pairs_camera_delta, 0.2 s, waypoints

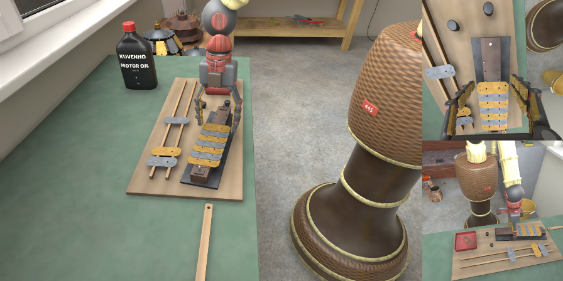R 18 -53 746, 0 82 57, 97 14 -19, 89. Camera 504, -2 -76 -65

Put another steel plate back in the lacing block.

position x=-3 y=-11 z=-8 rotation rx=+0.0 ry=-0.1 rz=+0.1
